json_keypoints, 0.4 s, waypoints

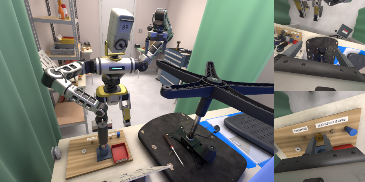R 430 -156 56, 0 0 -100, 2 100 0, 27. L 261 211 534, 0 0 -100, 0 100 0, 110. Base. Camera 1002 -207 707, -80 35 -49, 35 93 9
{"right": {"points": [430.3, -156.0, 176.2, 429.4, -179.4, 56.2, 430.2, -132.8, 56.2]}, "left": {"points": [261.4, 210.6, 653.5, 261.4, 275.6, 533.5, 261.4, 145.6, 533.6]}, "base": [0.0, 0.0, 0.000]}

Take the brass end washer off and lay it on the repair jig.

{"right": {"points": [429.8, -155.7, 158.6, 429.4, -166.0, 38.6, 429.7, -145.5, 38.6]}, "left": {"points": [260.3, 211.5, 652.8, 260.4, 276.4, 532.8, 260.3, 146.4, 532.9]}, "base": [-0.2, 0.0, 0.000]}
